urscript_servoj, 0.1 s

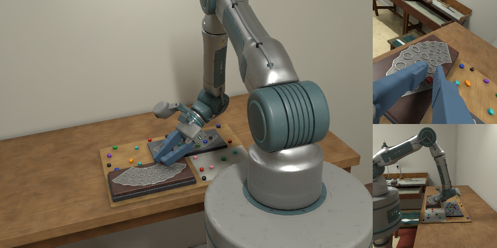R joints -15 59 107 62 66 7, 384 302 55, -51 70 -49, 76 64 11, 15. Torso joints 291. Base. Camera -724 154 755, 88 5 -47, 1 -100 -8
servoj([-0.2623, 1.0368, 1.8606, 1.0892, 1.1548, 0.1242])
rq_move(213)
set_torso([0.291])
set_base([0.000, 0.000, 0.0000])

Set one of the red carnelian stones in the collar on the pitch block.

servoj([-0.2551, 1.0142, 1.8764, 1.0798, 1.1599, 0.1299])
set_base([0.000, 0.000, 0.0002])
